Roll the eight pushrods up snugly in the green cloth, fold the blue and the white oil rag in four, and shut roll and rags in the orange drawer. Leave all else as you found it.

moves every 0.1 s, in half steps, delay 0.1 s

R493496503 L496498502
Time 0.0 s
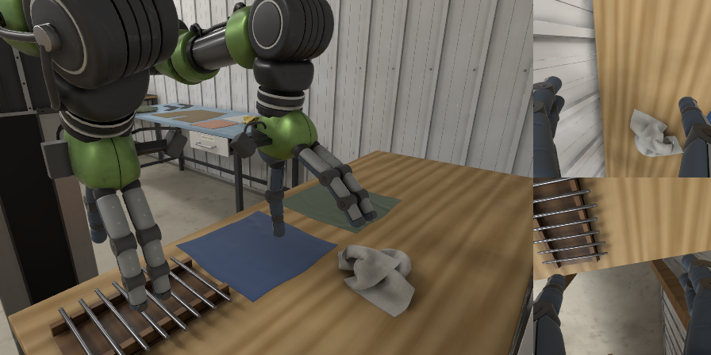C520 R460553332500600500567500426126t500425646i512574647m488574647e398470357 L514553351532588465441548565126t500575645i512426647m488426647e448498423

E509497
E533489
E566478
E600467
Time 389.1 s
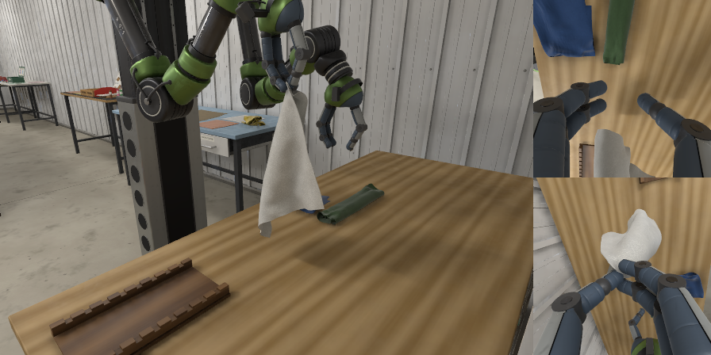C520 R509514409514598485434521572000t500493645i512505647m488500646e438526459 L543552453500600500576500436034t500526646i512475647m488475647e492531534

hold
R498498503 Lt500499500i500501500m500501500
R500498507 L499500504t500497499i500502499m500502499
R502500511500498500500 L502500507t500493498i500505499m500505499
R503502520 L508502516501498498500t500497500i500502500m500502500
R504504528500496500500 L513502522t500495498i500504499m500504499
R507504538500496500500 L519504532500496500500t500503501i500499501m500499501
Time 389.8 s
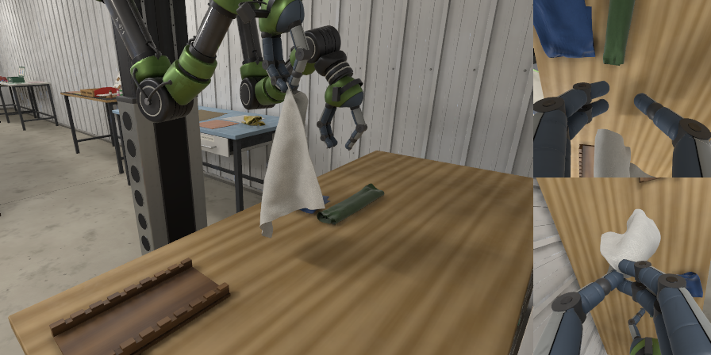C520 R510514410514598485433521572000t500493645i512505647m488500646e438526459 L544553453500600500577500436026t500522644i512478646m488478646e492531535

R508506546500494500500 L522506537500496500500
R510508553500494500500 L526506542500494500500
R510510557500494500500 L528506546500494500500i500499500
R510510560500492500500 L530506547500494500500
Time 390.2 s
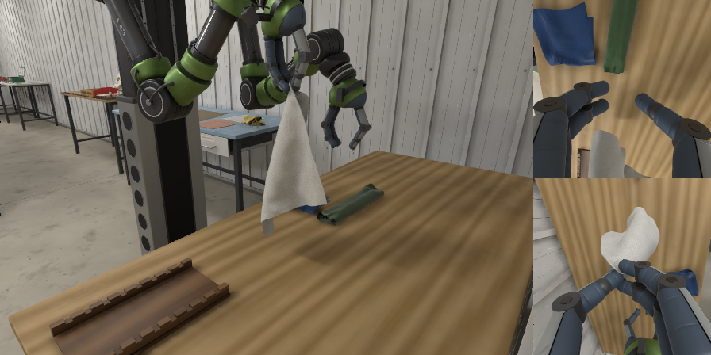C520 R511515417515598485431521570000t500493645i512505647m488500646e437527462 L547554459500600500578500438029t500524645i512477647m488478647e492531537

R510510560500492500500 L531508548500494500500
R510510560500492500500 L531508548500494500500
R512510561500494500500 L531508548500494500500
R512510561500494500500 L531508548500494500500
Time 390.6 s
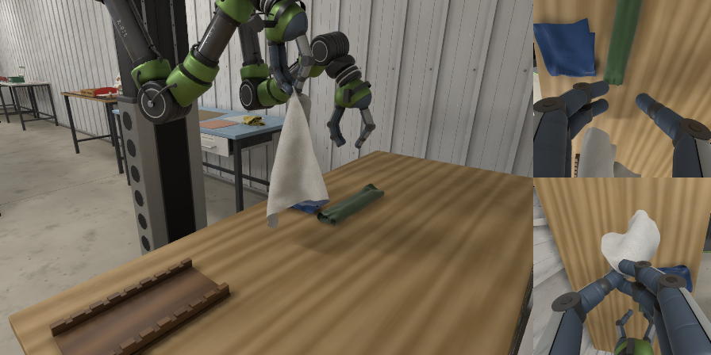C520 R513517426515598486428521567000t500493645i512505647m488500646e436528466 L553555466500600500580500440030t500524645i512477647m488477647e491532541

R513510560500494500500 L530508547501494498500
R511510558500492500500 L528508546501494498500
R511512556 L528508543501494498500
R507514550502494501500 L524508538
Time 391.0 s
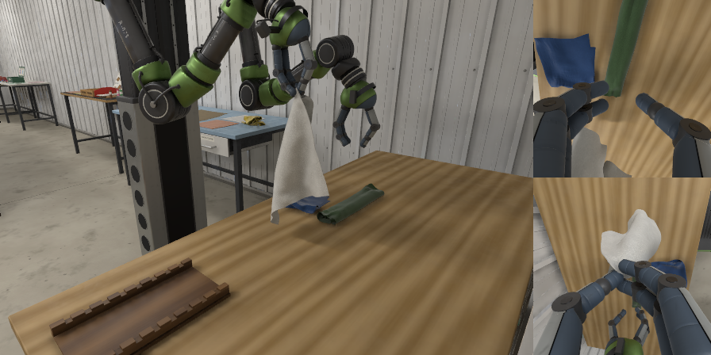C520 R515519436515598486426521564000t500493645i512505647m488500646e435529470 L558556474500600500582500443030t500524645i512477647m488477647e491533544

R506516545 L520508533500496500500
R506518539502496501500 L516508525
R504520535503498502500 L511508518
R501522528 L508508513
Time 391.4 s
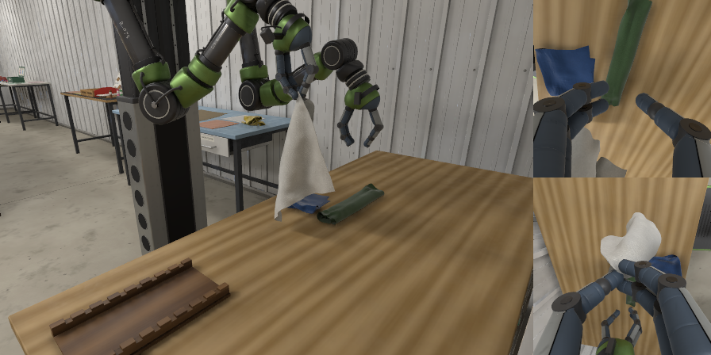C520 R517521443515598487424520562000t500493645i512505647m488500646e434530473 L562558479500600500583500445030t500524645i512477647m488477647e491533546

R498522523503500502500 L504508511
R494522515503500502500 L504508508
R490522507 L502508504
R487522498503500502500 L500510503
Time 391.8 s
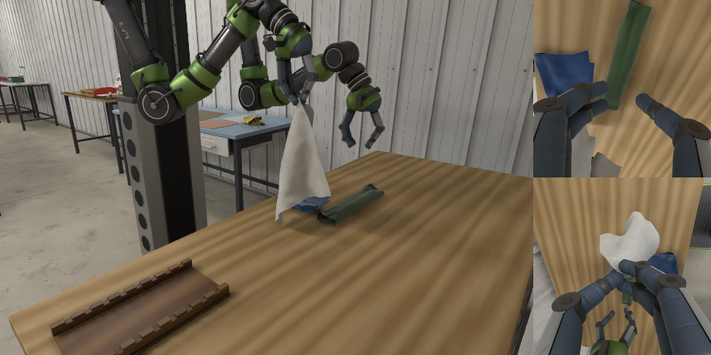C520 R517525447514598489424518562000t500493645i512505647m488500646e432530474 L563560481500600500584500445030t500524645i512477647m488477647e490533547

R483522490503502502500 L499510502
R479522484 L497508500
R477522480502502504500 L496508499
R476522479502502504500 L494508495
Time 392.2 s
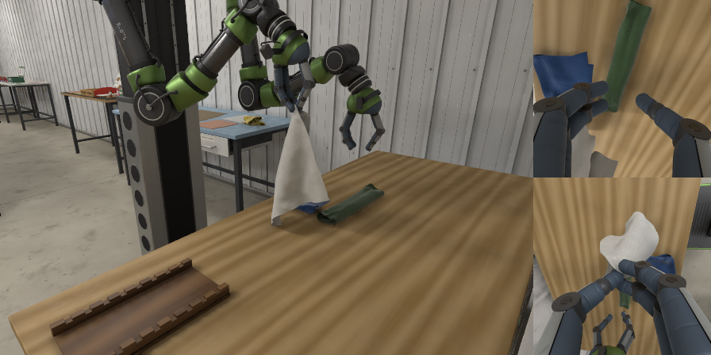C520 R515529446512599490424516563000t500493645i512505647m488500646e429531474 L564561481500600500584500445030t500524645i512477647m488477647e490533548

R477524478502504504500 L492508491500498500500
R475528476 L490508487
R475530476502504501500 L486506485
R474532475502504501500 L483506482
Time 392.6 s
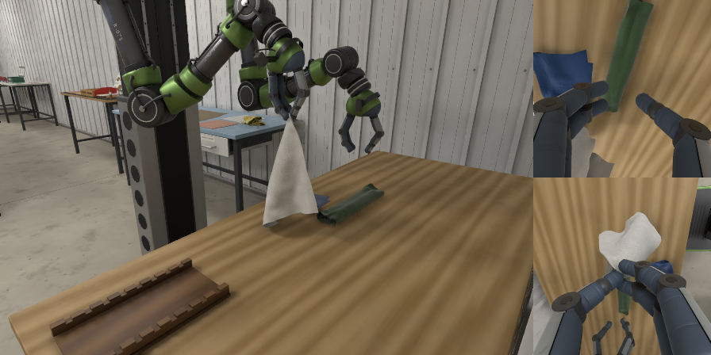C520 R512533443510599491425513564000t500493645i512505647m488500646e425532473 L563563480500600500584500446030t500524645i512477647m488477647e490533547

R474532475502504501500 L483506480
R474532475503504502500 L481506478500498500500
R474532475 L483506480
R474534475502504504500 L483506480
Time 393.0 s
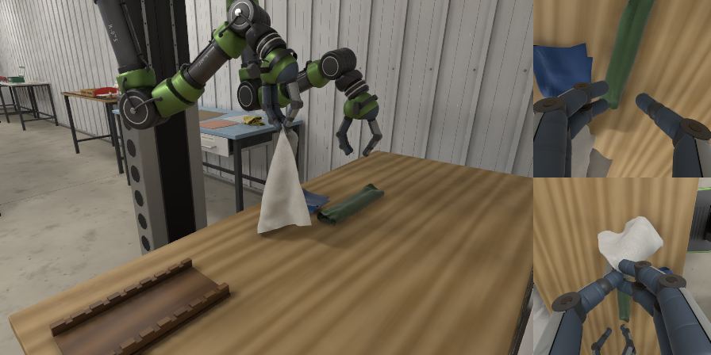C520 R508538438509599492426512566000t500493645i512505647m488500646e421533473 L560564477500600500584500446030t500524645i512477647m488477647e489533547

R475534474 L483506480500498500500
R475534476500504503500 L482506477
R475534476502504501500 L484506478498498499500
R475532476502504501500 L482506477
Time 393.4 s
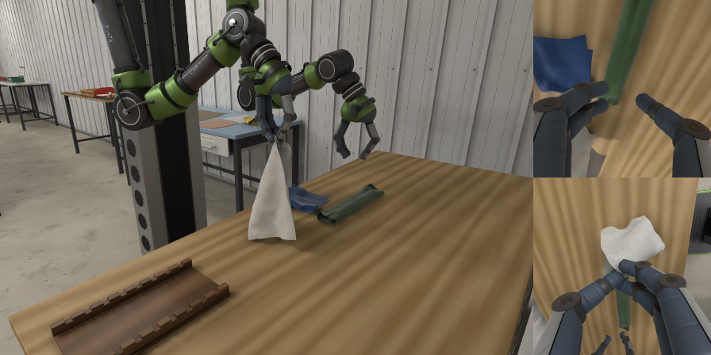C520 R504544434507600493427510568000t500493645i512505647m488500646e416534474 L558565473500600501585501447030t500524645i512477647m488477647e489533546

R474532475502504501500 L481506478
R474534475502504501500 L481506478500498500500
R474534475502504501500 L481506478
R475534476502504501500 L482506477500498500500
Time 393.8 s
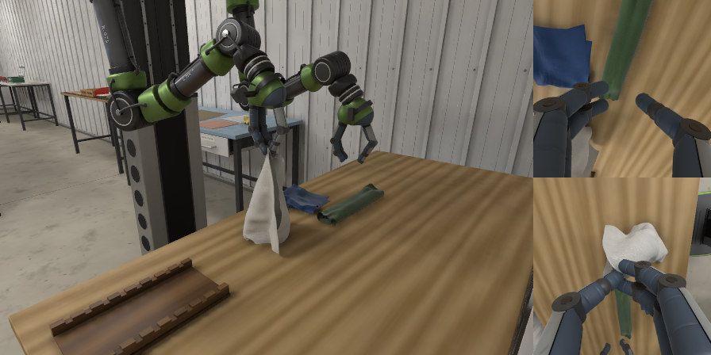C520 R500549430506600494428508569000t500493645i512505647m488500646e412534474 L555567470500600500585500448030t500524645i512477647m488477647e489533545

R474534475500504503500 L481508476500498500500
R474532475500504503500 L479508474500498500500
R474532475502504501500 L478508476
R474532475502504501500 L476506475500498500500
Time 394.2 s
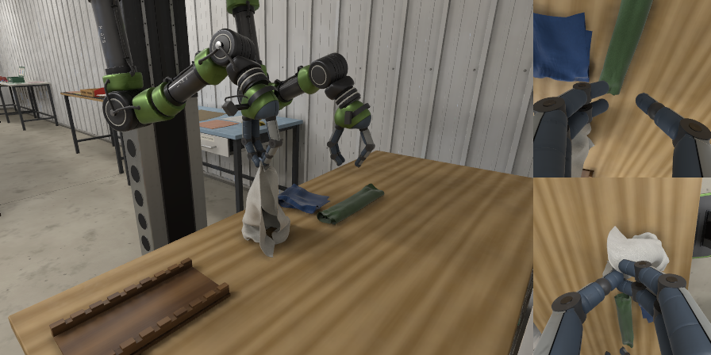C520 R496555426505600495430507571000t500493645i512505647m488500646e409535475 L553568465500600500586500449030t500524645i512477647m488477647e489533543

R475534476502504501500 L478508473500498500500
R475534476502504501500 L478508473500496500500
R475534476502504501500 L478508473
R474532475502504501500 L478506473
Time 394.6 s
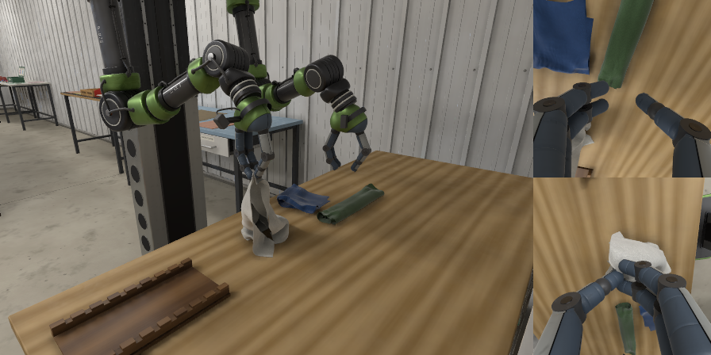C520 R492561422504600496431506573000t500493645i512505647m488500646e407535476 L549569461500600501586500450030t500524645i512477647m488477647e489533541

R474532475502504501500 L478508473499498502500
R474532475502504501500 L478508473500498503500
R475532476502504501500 L478508473
R475532476499504502500 L478508473500496500500
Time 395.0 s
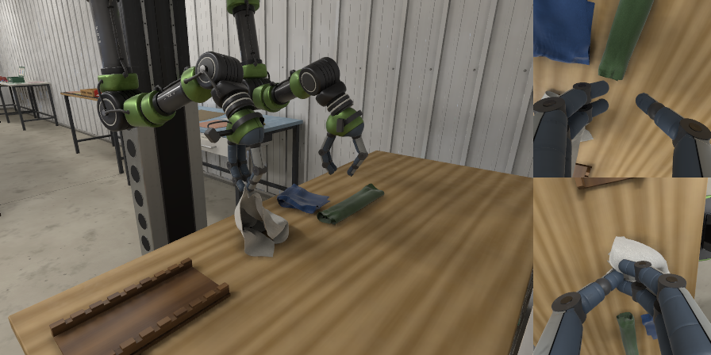C520 R488566418503600497433504574000t500493645i512505647m488500646e405535477 L546571456499600500587501451030t500524645i512477647m488477647e490532539

R475534476499504502500 L478506473500496500500
R474534475500504503500 L476508475
R474534475502504501500 L476508475
R474534475502504501500 L478508473500498500500
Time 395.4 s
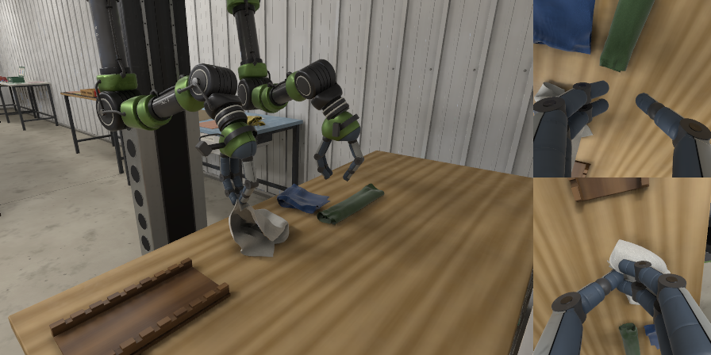C520 R485572413502600497435503576000t500493645i512505647m488500646e403535478 L542572452499600501588501452030t500524645i512477647m488477647e490531536

R475532476502504501500 L476506472
R475532476502504501500 L478506473499496502500
R475532476502504501500 L478508473
R475532476500504500500 L478508473
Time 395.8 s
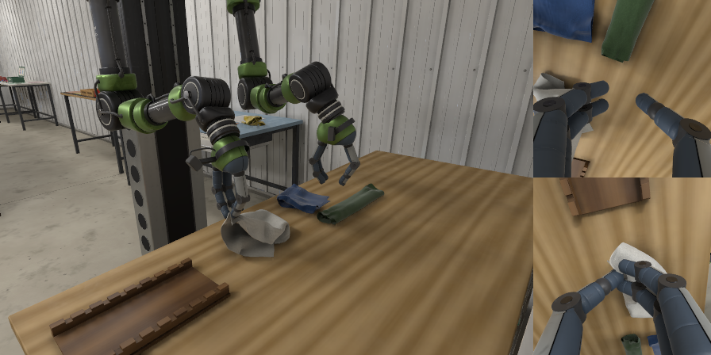C520 R481577409501600499436502577000t500493645i512505647m488500646e403535478 L539574447499600501588502453030t500524645i512477647m488477647e490531533

R475532476500504500500 L478508473500498500500
R476530475500504500500 L479506474500498500500
R477530478500504503500 L480506477
R480526480500504503500 L483506480502498501500
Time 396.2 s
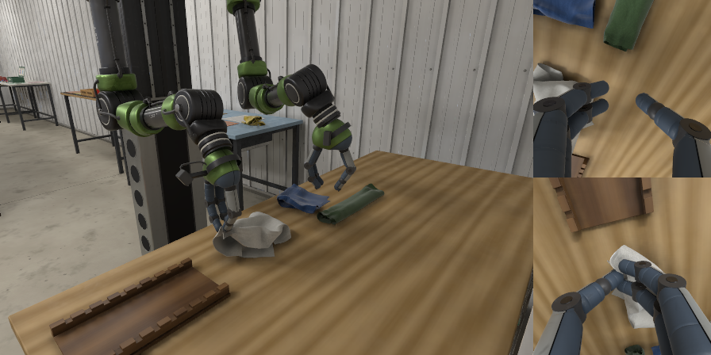C520 R477583405501600499438501579000t500493645i512505647m488500646e403535479 L535575443498600501589502455030t500524645i512477647m488477647e490530530

R484522485 L485504484
R488514489500502500500 L488502489500498500500
R492510494 L490502493
R494504498
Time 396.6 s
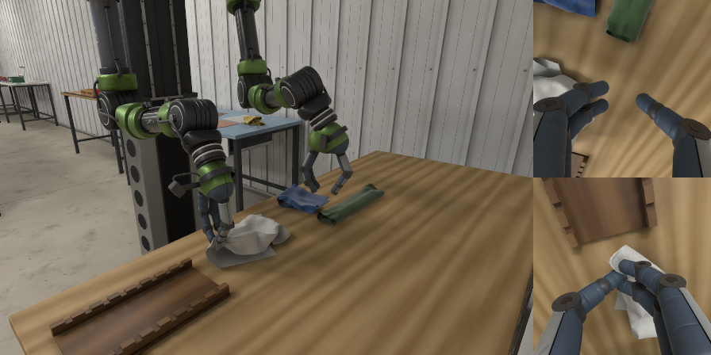C520 R474587402500600500439500580000t500493645i512505647m488500646e403535478 L533576439498600502590503455030t500524645i512477647m488477647e490529528

hold
hold
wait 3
L500498503
hold
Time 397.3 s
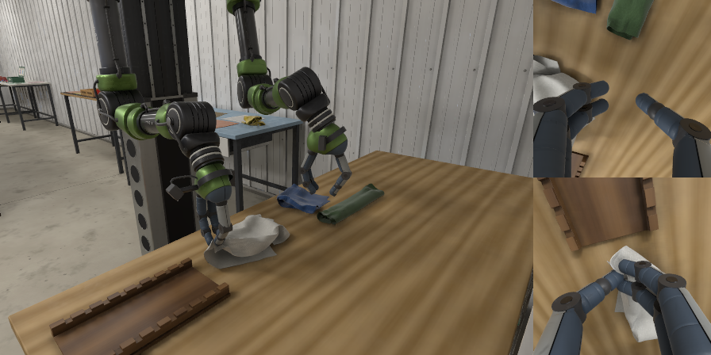C520 R473587401500600500440500580000t500493645i512505647m488500646e403535478 L532576439498600501590502456030t500524645i512477647m488477647e489529527

hold
R498498503 L496500502
R495498506500502500500 L493500500
R490496510 L486502495500502500500
R486494515 L482504491
R481494518 L475504486500504500500
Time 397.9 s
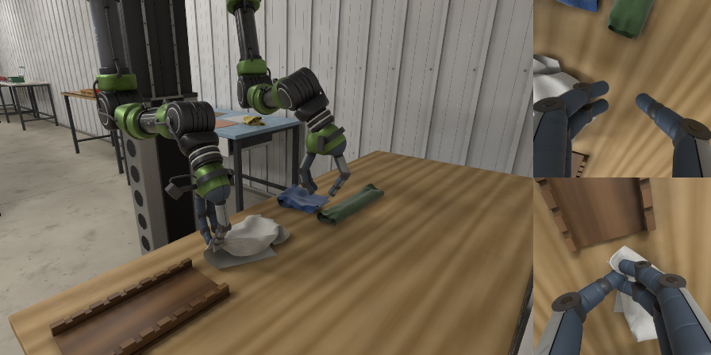C520 R473587402500600500440500580000t500493645i512505647m488500646e402535479 L531577438498600501590502456030t500524645i512477647m488477647e489529527

R478494523500502500500 L470506483499504502500
R474492525 L467506480499504502500
R474490525500502500500 L464506481500506500500
R474492525500502500500 L464506481500506500500
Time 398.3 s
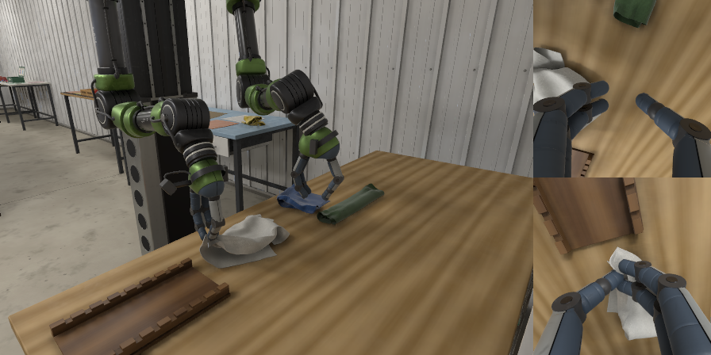C520 R469586405500600500441500581000t500493645i512505647m488500646e399535482 L526578435498600501589503454030t500524645i512477647m488477647e488528526

R475492526 L466506479
R475492526500502500500 L464508478500504500500
R475492526 L464508481500504500500
R474490525500502500500 L464508481500506500500
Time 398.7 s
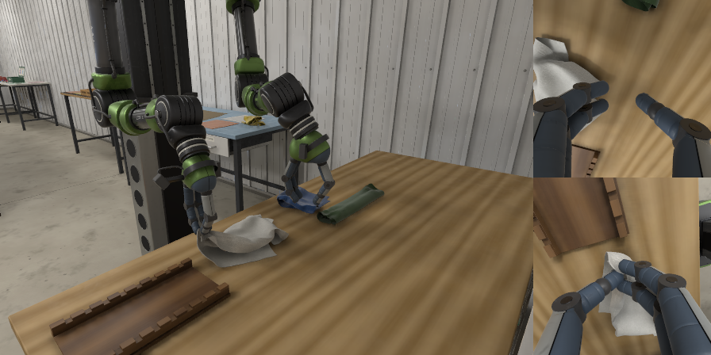C520 R465585409500600500442500581000t500493645i512505647m488500646e396534486 L521579431498600502587503451030t500524645i512477647m488477647e487528524

R472492527500504500500 L464506481499506502500
R474492525 L464506481
R475492526 L464506481499504502500
R475492526500502500500 L464508481500506500500
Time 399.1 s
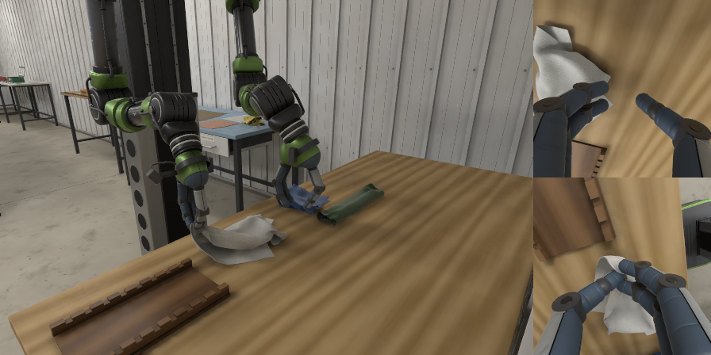C520 R461584413500600500443500582000t500493645i512505647m488500646e392533490 L515580428497600502586503449030t500524645i512477647m488477647e486527521

R475492526 L467508480
R478492523500502500500 L469506482500504500500
R479494522 L472504484498504499500
R484494515 L478502489
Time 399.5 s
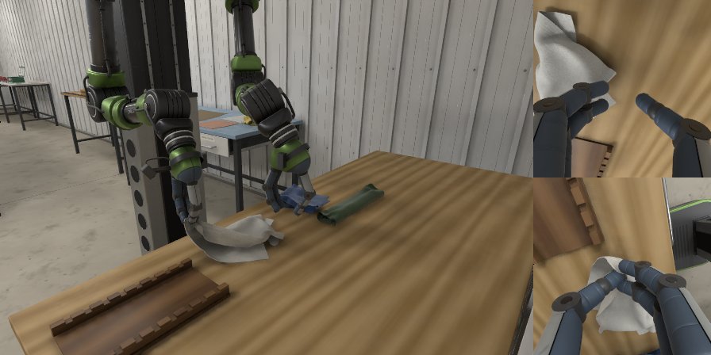C520 R457583417500600500444500583000t500493645i512505647m488500646e388532494 L510582425498600502585503447030t500524645i512477647m488477647e484526519

R488496513 L485502494
L491500498
hold
hold
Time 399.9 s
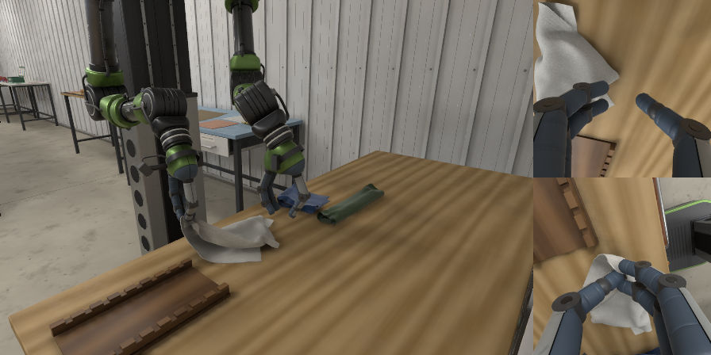C520 R455583418500600500444500583000t500493645i512505647m488500646e386532496 L507582423498600501584502446030t500524645i512477647m488477647e483525518

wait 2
R500498503501504498500 L497500500
R499498502501506496500 L494502498
R499498502500512493500 L489506494500498500500
R498500503500518487500 L484510491500496500500
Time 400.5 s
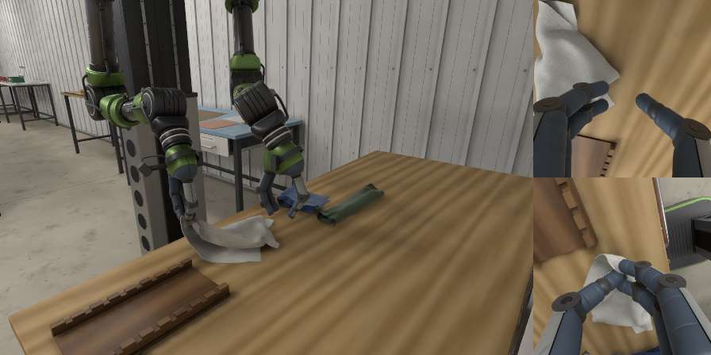C520 R455582418501600500446500584000t500493645i512505647m488500645e386531496 L507583423498600501584502446030t500524645i512477647m488477647e483525518

R498500503500524483500 L478512489500494500500
R496500505502526481500 L475514486500494500500
R496500502501528478500 L474514485500494500500
R496500502501528478500 L475516484500494500500
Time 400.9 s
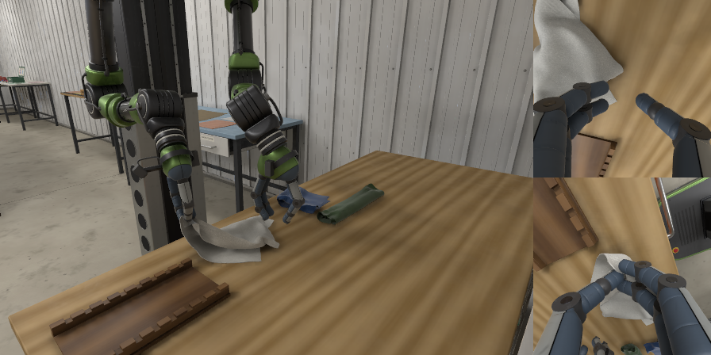C520 R455583418509600500455504589000t500493645i512505647m488500645e385531499 L504585421498600502585503448030t500524645i512477647m488477647e482524515

R496500502501528478500 L473516482499492502500
R498500503501528478500 L473516482499492502500
R496500505500526477500 L474518485500492500500
R496502505500522477500 L475518486500490500500
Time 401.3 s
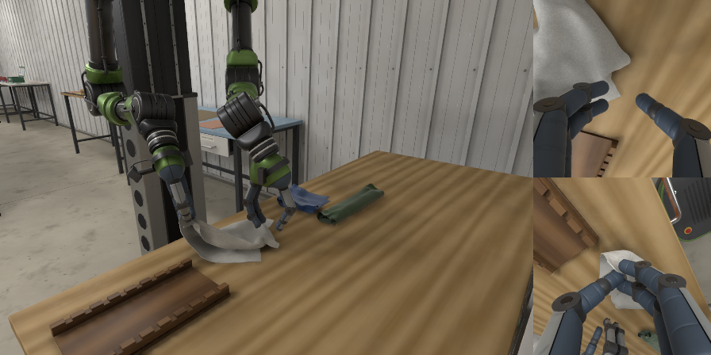C520 R455583418522597499472508596000t500493645i512505647m488499645e383529502 L499588417497600501588503452030t500524645i512477647m488477647e481522511

R496500505499518474500 L474518488500488500500
R498500503498514473500 L476520489500488500500
R498500503496512472500 L477520488500486500500
R498500503496510475500 L477522488500486500500
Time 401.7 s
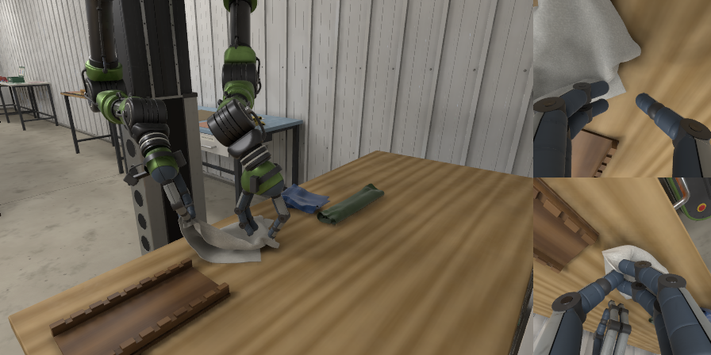C520 R455583419536593495484511598000t500493645i512505647m488499645e381527507 L495591415497600502590503457030t500524645i512477647m488477647e480520507

L475522486500486500500
R498498503497504490500 L477520490500486500500
L483514492
L491506498
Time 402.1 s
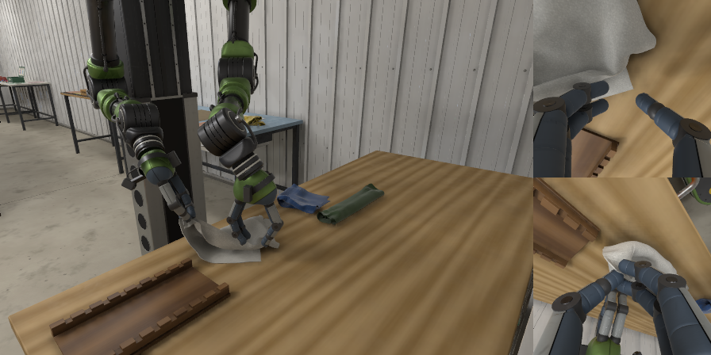C520 R455583419544590492488514598000t500493645i512505647m488499645e381526512 L492595413497600502593503465030t500524645i512477647m488477647e478516502

R500498503500500500500
hold
hold
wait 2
L498502503498498499500
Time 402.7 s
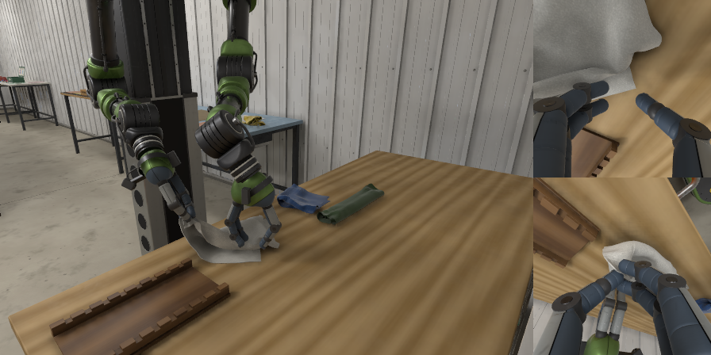C520 R455583419544589492489514598000t500493645i512505647m488499645e381526512 L491595412497600502594503466030t500524645i512477647m488477647e477515500

L496504502
L495510504500496500500
L493512502500496500500
L492516501499494502500
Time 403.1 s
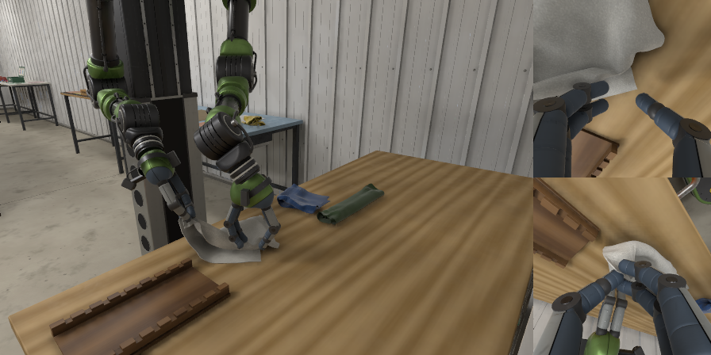C520 R455583419544589492489514598000t500493645i512505647m488499645e381526512 L490597412498600501594503467030t500524645i512477647m488477647e477514500

L489518502499494502500
L489518502500494500500
L490518503500494500500
L494516505
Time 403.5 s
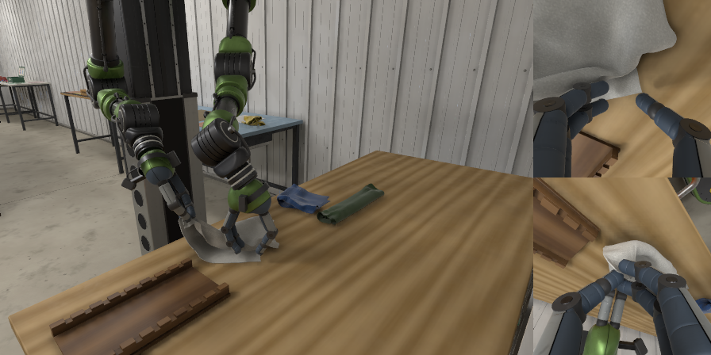C520 R455583419544589492489514598000t500493645i512505647m488499645e381526512 L489600412497600501595503470030t500524645i512477647m488477647e477513498

L498516506
L500512507
L500512507
L500510507
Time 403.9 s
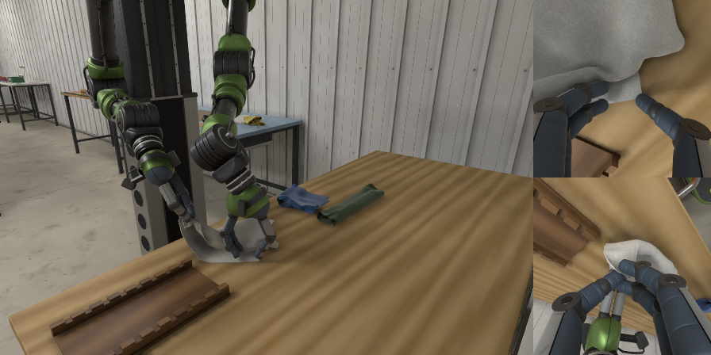C520 R455583419544589492489514598000t500493645i512505647m488499645e381526512 L488602412497600501596503472030t500524645i512477647m488477647e476511496

L499510504
L499508504
hold
L499504504
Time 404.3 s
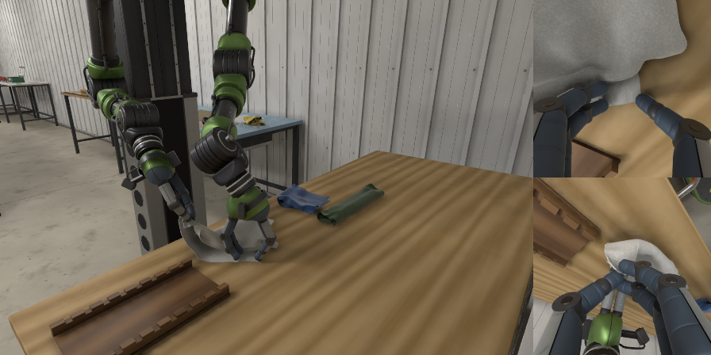C520 R455583419544589492489514598000t500493645i512505647m488499645e381526512 L488604413497600501596503472030t500524645i512477647m488477647e476510495

hold
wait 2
L500504503t500496500i500505500m500505500
L502504504
L503504502t500496500m500506500
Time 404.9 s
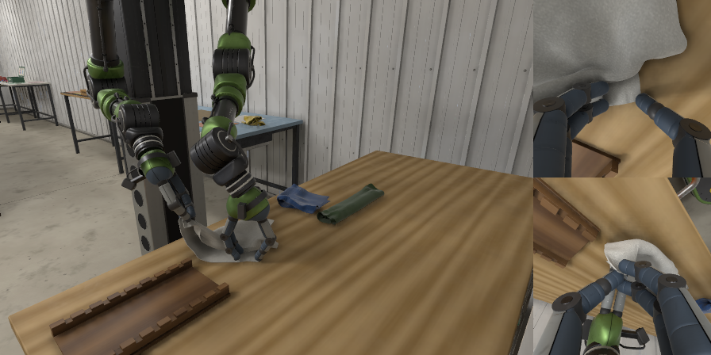C520 R455583419544589492489514598000t500493645i512505647m488499645e381526512 L488604413497600501596503472028t500523645i512478647m488479647e476510495

Lt500496500i500505500m500506500
L505504504t500496500i500505500m500506500
Lt500496500i500505500m500506500
L506506505t500496500i500505500m500506500
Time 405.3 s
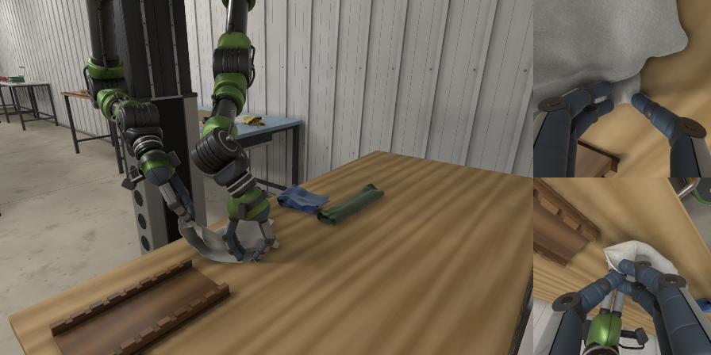C520 R455583419544589492489514598000t500493645i512505648m488499645e381526512 L488604412497600501596503472019t500519645i512481647m488485647e476510495

L506506505500498503500t500496500i500505500m500506500
L506506505t500495500i500506500m500506499
L506506505t500495500m500506499
L506506505502500501500t500495500i500501499m500506499
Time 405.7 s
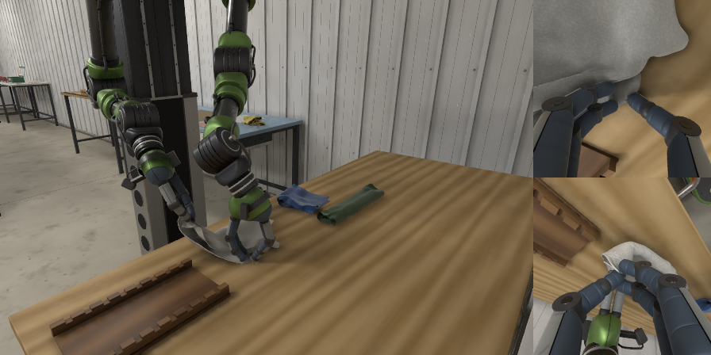C520 R455583419544589492489514598000t500493645i512505648m488499645e381526512 L489604412495600501596505472011t500514645i512483647m488490647e477509494

L506506505t500495500m500505500
Lt500495500m500505500
Lt500496500m500505500
Lt500496500i500499500m500505500
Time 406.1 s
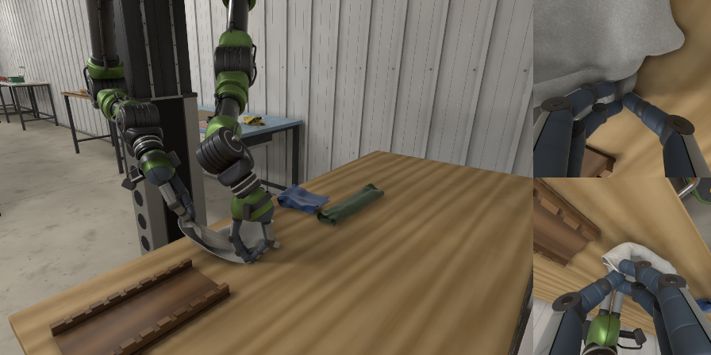C520 R455583419544589492488514598000t500493645i512505648m488499645e381526512 L490604412495600502596505472002t500508645i512484646m488495647e477509493

Lt500496500m500504500
Lt500495500
Lt500495500
Lt500497499i500502500m500503499
Lt500491495i500508498m500509496
Lt500485491i500512496m500514493
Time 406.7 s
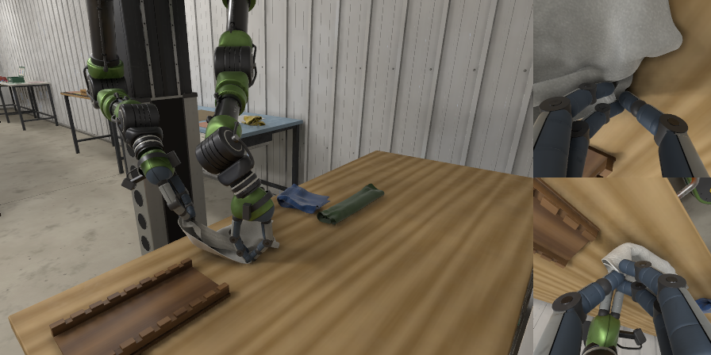C520 R455583419544589492488514598000t500493645i512505648m488499645e381526512 L490604412495600501596505472000t500505646i512483646m488497647e477509493

Lt500484491i500512496m500515493
Lm500514494
Lt500487493
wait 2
L501502506
L501500506
L502496504500502500500
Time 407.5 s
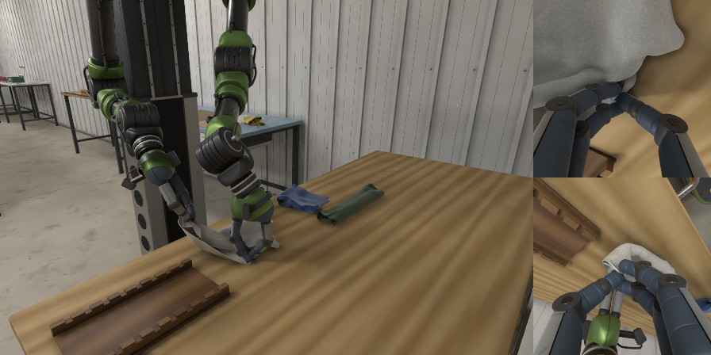C520 R455583419544589492489514598000t500493645i512505648m488499645e381526512 L490604412495600501596505472000t500502644i512489645m488498646e477509494

L502490504498502499500
L503482502500504497500
L502478501
L503476500498504496500
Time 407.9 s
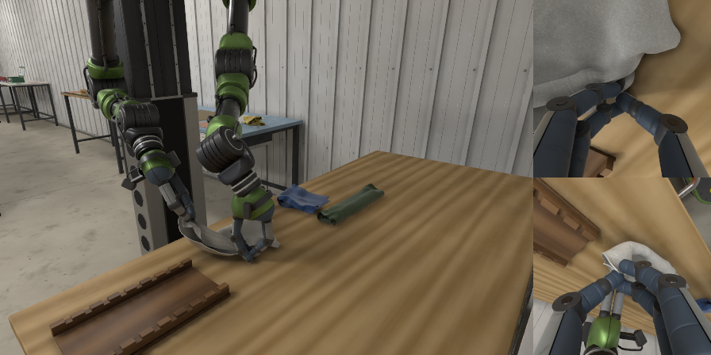C520 R455583418544589492489514598000t500493645i512505648m488499645e381526512 L490603412496600501596505471000t500502644i512490645m488499647e477511495

L504476501498504496500
L506474502498506496500
L506472505500508497500
L507470508500508497500
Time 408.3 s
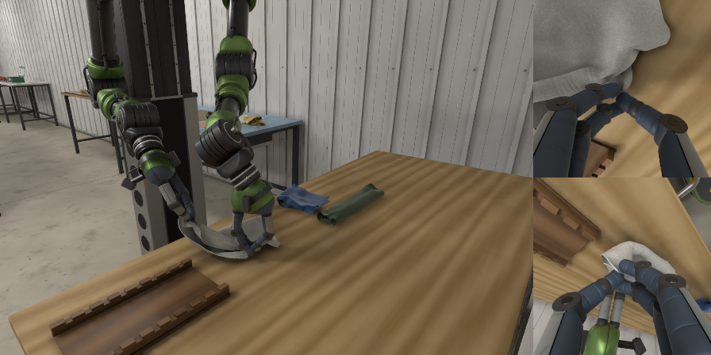C520 R455583419544589492488514598000t500493645i512505648m488499645e381526512 L491599412498600501595502469000t500502644i512490645m488499647e477513498

L509468512498510499500
L510468513498510499500
L510468513498512499500
L510468513500512497500
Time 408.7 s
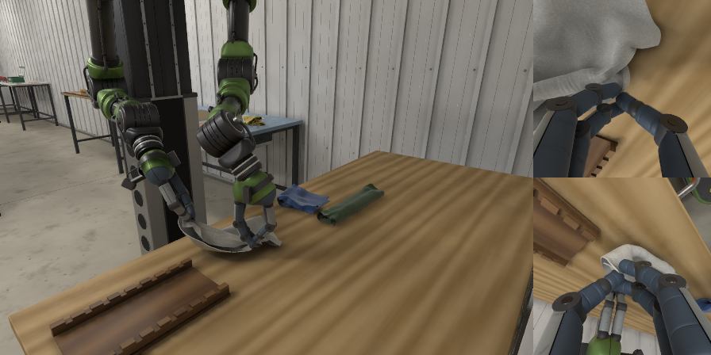C520 R455583419544589492488514598000t500493645i512505648m488499645e381526512 L492594413499600500593501464000t500502644i512490645m488499647e478516503

L509470512500510497500
L507478510500508500500
L505484506
hold
